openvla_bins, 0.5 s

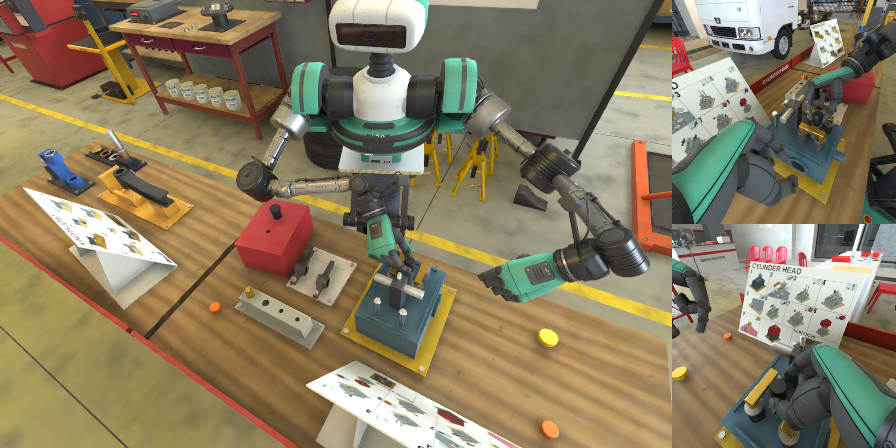R 175 96 791, 65 63 43, -26 71 -65, 10, tips 18 29 124, 15 63 125, 7 45 63, -10 43 56, -22 42 51. L 330 104 690, -11 20 97, 93 -32 17, 12, tips 15 -28 124, 15 -66 126, 6 -43 74, -10 -40 66, -22 -39 60. Base. Camera 1647, -10 -68 -73

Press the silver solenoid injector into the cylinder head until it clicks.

128 129 129 129 129 128 34 126 96 143 122 160 145 128 128 128 128 128 128 128 128 128 128 128 128 128 128 128 31 128 128 128 128 128 128 128 128 128 128 128 128 128 128 128 128 128 128
